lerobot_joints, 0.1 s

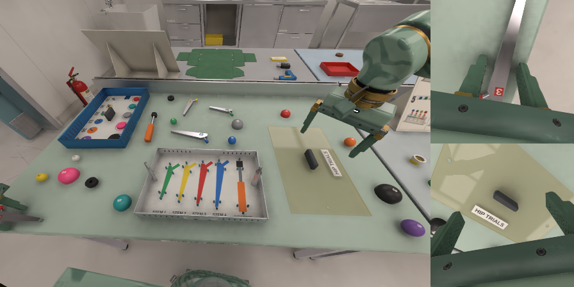R joints 127 49 -109 108 -107 102 -121, 495 -239 161, 0 0 -100, 57 82 0, 110. L joints 121 127 -113 118 110 -105 120, 229 569 14, 1 0 -100, -100 -7 -1, 40. Torso joints 227. Base. Camera 192 11 457, 64 9 -76, 14 -99 0
{"right_j1.pos": 127.4, "right_j2.pos": 49.2, "right_j3.pos": -109.4, "right_j4.pos": 108.4, "right_j5.pos": -107.4, "right_j6.pos": 102.3, "right_j7.pos": -120.9, "right_grip.pos": 100, "left_j1.pos": 121.3, "left_j2.pos": 127.3, "left_j3.pos": -113.3, "left_j4.pos": 117.9, "left_j5.pos": 109.7, "left_j6.pos": -105.5, "left_j7.pos": 120.2, "left_grip.pos": 37, "t1.pos": 227.3, "forward.pos": 0.0, "left.pos": 0.0, "turn_left.pos": 0.0}

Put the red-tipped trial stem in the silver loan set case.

{"right_j1.pos": 127.4, "right_j2.pos": 49.2, "right_j3.pos": -109.4, "right_j4.pos": 108.4, "right_j5.pos": -107.4, "right_j6.pos": 102.3, "right_j7.pos": -121.0, "right_grip.pos": 100, "left_j1.pos": 121.3, "left_j2.pos": 127.3, "left_j3.pos": -113.4, "left_j4.pos": 117.8, "left_j5.pos": 109.7, "left_j6.pos": -105.4, "left_j7.pos": 120.2, "left_grip.pos": 0, "t1.pos": 227.3, "forward.pos": 0.0, "left.pos": 0.0, "turn_left.pos": 0.0}
